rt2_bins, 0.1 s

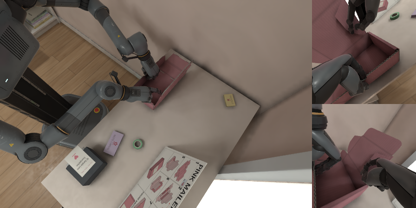R 607 83 97, 25 19 -95, 93 23 29, 0, tips 36 77 95, 30 110 120, 6 40 65, -13 37 60. L 570 221 35, -14 5 -99, -88 45 15, 0, tips 11 -28 123, 23 -41 121, 6 -42 122, -13 -48 121. Base. Camera 724 -257 878, -8 37 -92, 97 25 1

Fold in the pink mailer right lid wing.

0 115 127 130 128 128 128 255 128 128 128 128 128 128 128 128 128 128 128 128 128 128 128 128 128 128 253 128 128 128 128 128 128 128 128 128 128 128 128 128 128 128
